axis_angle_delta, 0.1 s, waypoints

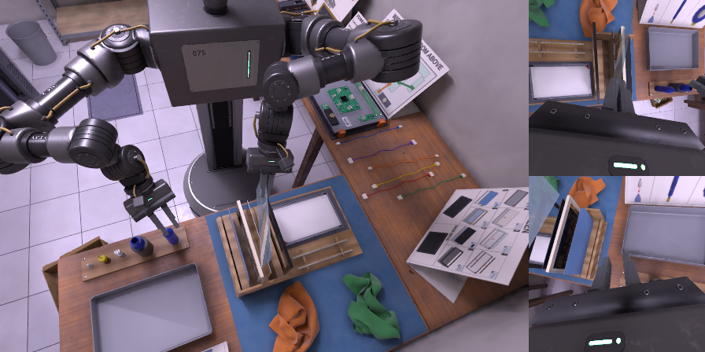R 536 -217 244, 57 30 -76, 46 -89 0, 22. L 513 47 311, 49 -16 -86, -15 -98 10, 4. Base. Camera 798 -78 977, -44 18 -88, 23 97 8

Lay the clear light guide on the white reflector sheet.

right position: 0.0 0.0 0.1; rotation: -0.75 -0.62 -0.21 0.1
left position: -0.4 3.3 0.0; rotation: -0.34 0.09 -0.94 4.0; gripper: 0.0
base: 0.0 0.0 0.1
